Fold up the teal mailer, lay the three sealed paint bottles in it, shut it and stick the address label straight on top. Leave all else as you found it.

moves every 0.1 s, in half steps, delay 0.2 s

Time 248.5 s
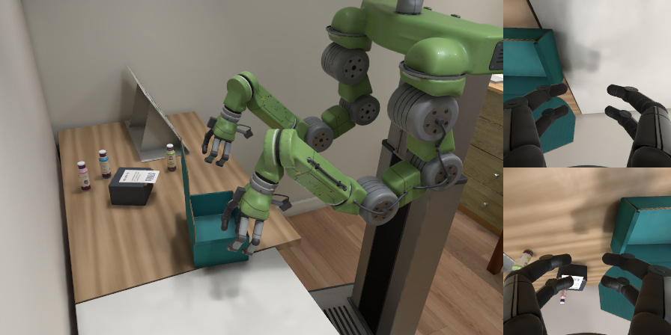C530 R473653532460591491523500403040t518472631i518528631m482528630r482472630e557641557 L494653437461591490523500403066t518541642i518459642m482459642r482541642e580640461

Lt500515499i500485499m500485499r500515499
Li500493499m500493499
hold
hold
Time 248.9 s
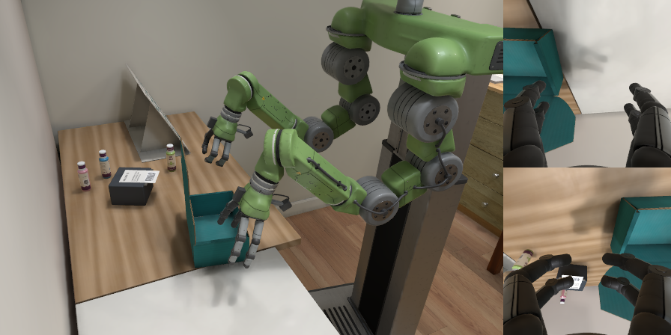C530 R473653532460591491523500403040t518472631i518528631m482528630r482472630e557641557 L494653437461591490523500403126t518573647i518429647m482428647r482571647e580640461

Rt500499501i500500501m500501501r500499501 Lr500501500
Rt500494507i500506507m500507507r500493507
Rt500481514i500521515m500522515r500479515
Rt500465515i500532515m500532515r500469515
Rt500463509i500534510m500534510r500466510
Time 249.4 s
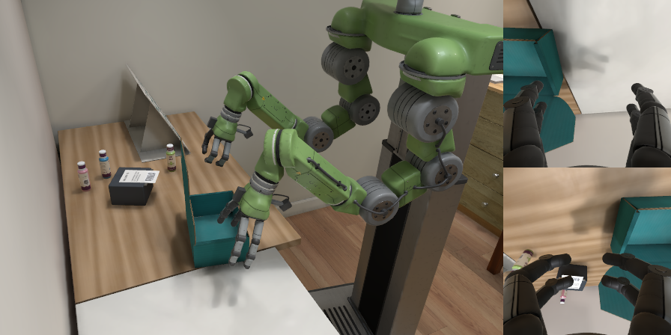C530 R473653532460591491523500403043t518470633i518529633m482529632r482470632e557641557 L494653437461591490523500403126t518574646i518426646m482426646r482574646e580640461

Rt500476502m500522503
Rt500487499i500515499m500515499r500485499
hold
Rm500504499
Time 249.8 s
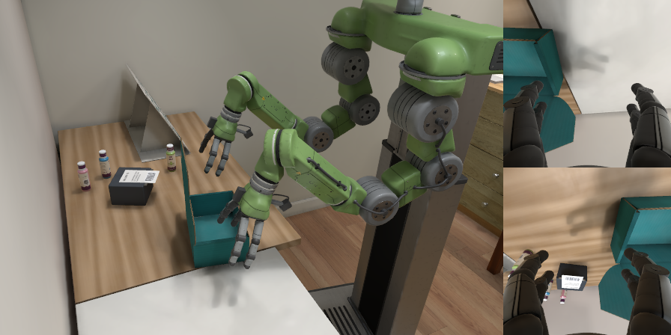C530 R473653532460591491523500403120t518431648i518567648m482567648r482433648e557641557 L494653437461591490523500403126t518574646i518426646m482426646r482574646e580640461

R499498510t500506500i500497500m500496500r500503500 Lt500496500i500504500m500504500r500496500
R486492545499506506500t500514500i500491500m500490500r500509500 Lt500490500i500510500m500510500r500490500
R473488580497512514500i500488500m500488500r500512500 Lt500488500i500513500m500512500r500487500
R468492594497514516500t500509500i500489500m500489500r500511500 Lt500489500i500512500m500512500r500488500
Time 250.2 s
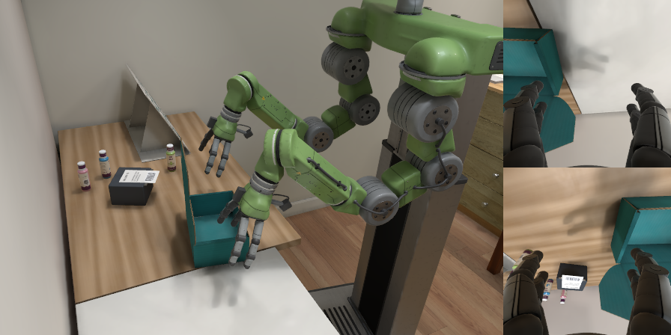C530 R472653533460591491523500403126t518427647i518573647m482573647r482427647e557641557 L494653437461591491523500403126t518573647i518427646m482427646r482573646e580640461

R467498595499514514500t500505500i500490500m500489500r500511500 Lt500493500i500512500m500512500r500488500
R465506595499514514500t500504500i500489500m500489500r500511500 Lt500494500i500512500m500512500r500488500
R462514593499514516500t500504500i500489500m500489500r500511500 Lt500495500i500512500m500512500r500488500
R460526587501514516500t500506500i500489500m500489500r500511500 Lt500494500i500512500m500512500r500488500
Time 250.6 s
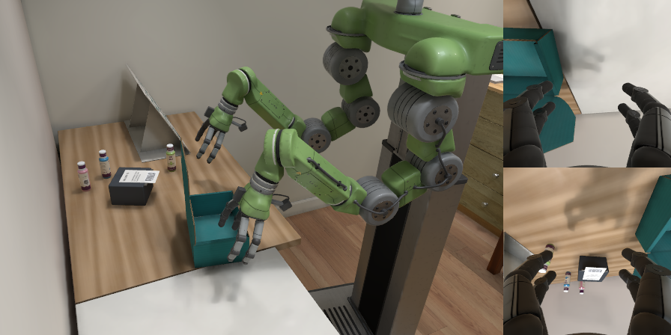C530 R465652552451587493514500401102t518442647i518559647m482558647r482442647e557644561 L495653437460591491523500403101t518559647i518442646m482442647r482558647e580640461

R459536579501514514500t500507500i500489500m500488500r500511500 Lt500493500i500512500m500512500r500488500
R460544565501514514500t500508500i500489500m500488500r500511500 Lt500492500i500512500m500512500r500488500
R466546547501512514500t500508500i500489500m500490500r500510500 Lt500491500i500505500m500505500r500495500
R477534528501508510500t500509500i500495500m500495500r500505500 Lt500491500i500505500m500505500r500495500
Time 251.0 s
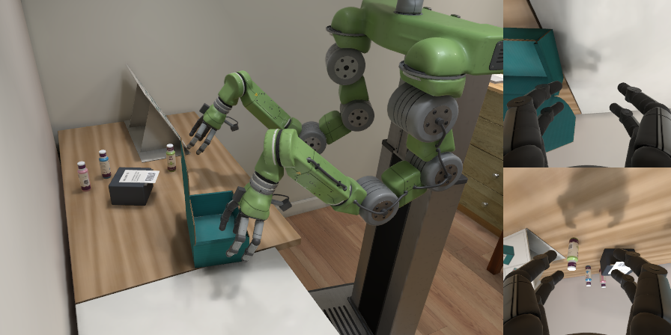C530 R456657571441581498504500400082t518448647i518546647m482545647r482455647e556649565 L494653437460591491523500403079t518552647i518457646m482456647r482544647e580640461

R489518513t500509500i500496500m500497500r500504500 Lt500491500
R496506504502502502500t500509500 Lt500499500i500502500m500502500r500498500
R500500500t500501499i500494499m500494499r500506499 Lt500497499i500508499m500508499r500492499
Rt500504499i500489498m500489498r500511498 Lt500497500i500501500m500501500r500499500
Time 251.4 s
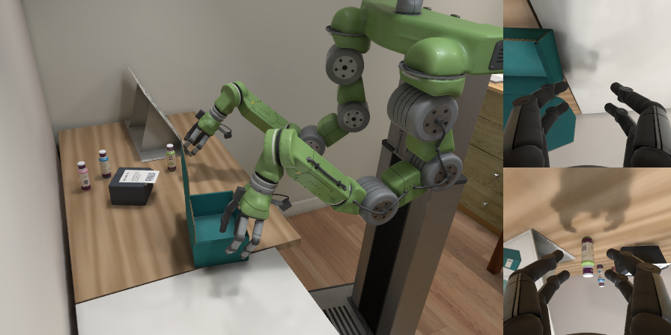C530 R450665578436577501498500400063t518459647i518537647m482536647r482463647e556653566 L494653437461591490523500403061t518541647i518464647m482463647r482536647e580640461

Ri500498500m500498500r500502500 Lt500495500
Rt500503500i500503500m500504500r500497500 Lt500498500i500500501m500501500r500499500
Rm500506501r500494501 Lt500498500i500498500m500498500r500502500
Lm500499500
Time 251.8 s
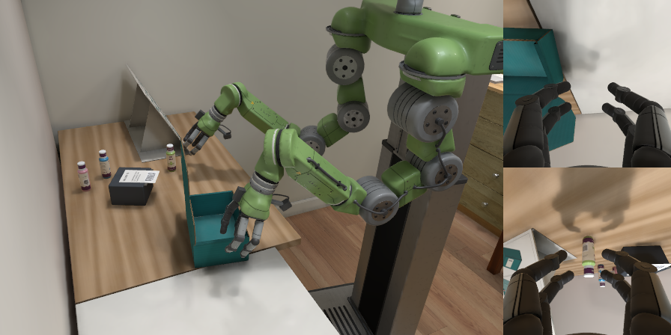C530 R450665579436577502497500400049t518464646i518529646m482529646r482471646e557653565 L494653437461591490523500403054t518537647i518467646m482467646r482533646e580640461

hold
Rm500501500
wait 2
R488520499m500499500r500501500
R472542500t500504499i500494499m500494499r500506499
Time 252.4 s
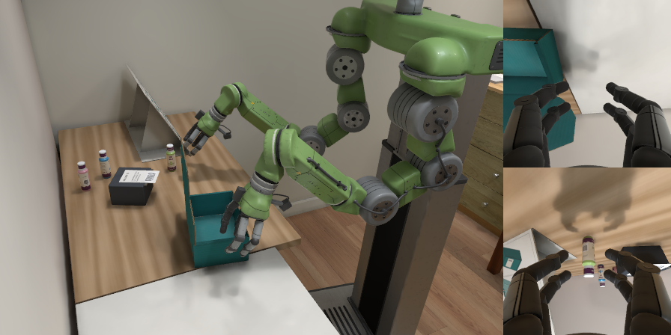C530 R450665579436577502497500400054t518465646i518535646m482535647r482465647e557653565 L494653437461591490523500403054t518535647i518465646m482466646r482535646e580640461

R468552499t500502500i500498500m500498500r500502500
R468548499t500503500i500495500m500495500r500505500
R472540500t500501501i500499501m500499501r500501501
R476532500i500497500m500497500r500503500 L502498500
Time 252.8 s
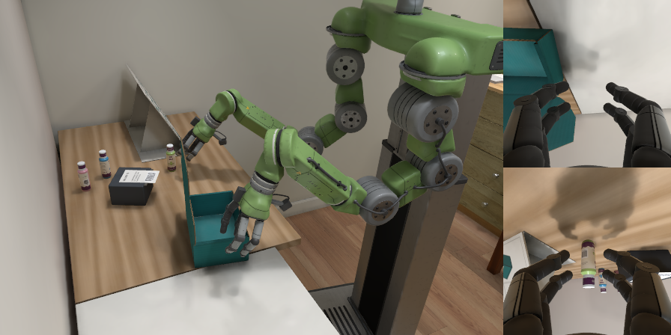C530 R445673578436577502497500400049t518467646i518532646m482532646r482469646e555654566 L494653437461591490523500403054t518535647i518465646m482466646r482535646e580640461

R480526500t500506499i500491498m500491498r500509498
R482518500t500502500i500499500m500499500r500500499
R490508501m500502500r500498500
Ri500504501
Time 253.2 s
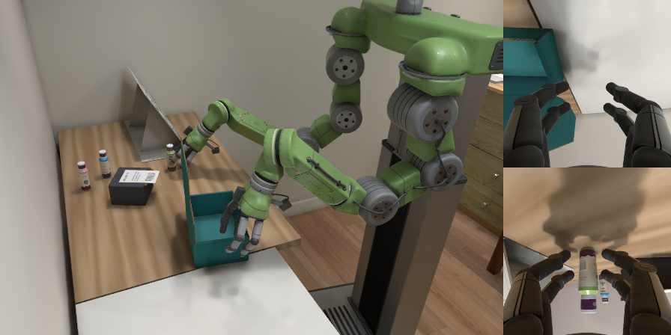C530 R438680578436577502497500400043t518469647i518528646m482528646r482472646e551655566 L494653437460591490523500403054t518535647i518465646m482466646r482535646e580640461

hold
Rt500503500i500498500m500497500r500502500
Rt500505500i500496500m500491500r500504500
Rt500505500m500491500
